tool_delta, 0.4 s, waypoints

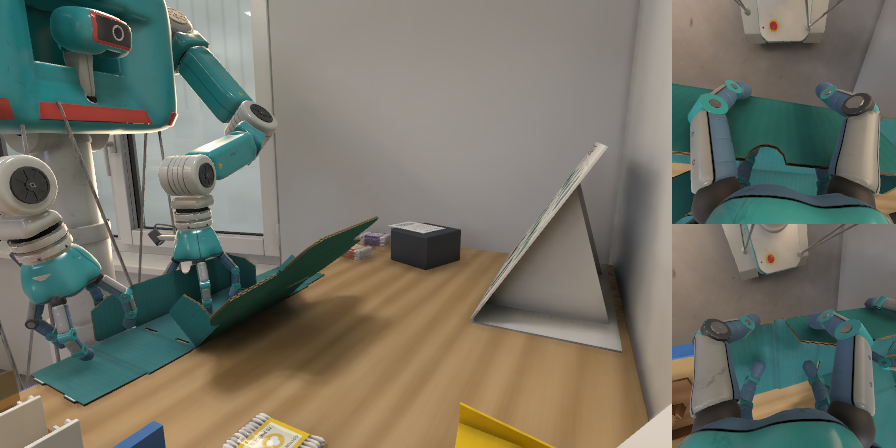R -334 244 508, 15 95 27, 95 -21 21, 71, tips 0 -42 123, 43 0 123, 0 43 123, -42 0 123. L -239 263 667, 3 100 0, -42 2 91, 92, tips 0 52 123, 52 0 123, 0 -54 123, -51 0 124. Base. Camera 1057, 0 20 98, 100 2 0

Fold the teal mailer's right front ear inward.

R500554513500500500500t500500500i500500500m500500500r500500500 L497500509499502499501t500500500i499500500m500500501r497500501
